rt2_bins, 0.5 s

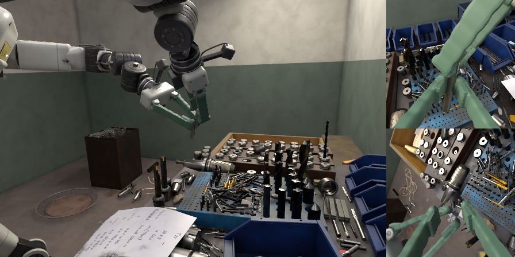R 573 -378 1059, 47 46 -75, -6 -83 -55, 36. L 570 -349 1025, 36 -79 -49, -93 -30 -21, 12. Camera 211 -938 1169, 51 83 -23, 85 -53 -3

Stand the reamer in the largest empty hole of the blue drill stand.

0 128 128 128 128 128 128 255 128 128 128 128 128 128 255
